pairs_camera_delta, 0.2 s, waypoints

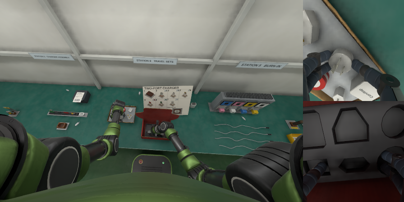R 37 286 979, 1 50 87, 100 5 -4, 93, tips 0 -56 145, 12 55 147, -12 55 147. L -299 161 1046, -1 38 92, -75 61 -26, 32, tips 0 4 144, 12 -45 147, -12 -45 147. Base. Camera 1013, 0 -50 -86

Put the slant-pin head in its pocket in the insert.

R: position x=+0 y=-22 z=-37 rotation rx=-0.1 ry=-0.6 rz=-0.3 grip=+1 thumb thumb_x=+0 thumb_y=-1 thumb_z=+0 index index_x=+0 index_y=+0 index_z=+0 middle middle_x=+0 middle_y=+1 middle_z=+0 | L: position x=+7 y=-17 z=-36 grip=-14 thumb thumb_x=+0 thumb_y=-9 thumb_z=-5 index index_x=+0 index_y=+8 index_z=+0 middle middle_x=+0 middle_y=+8 middle_z=+0 | base forward=+0 left=+0 turn_left=+0.0
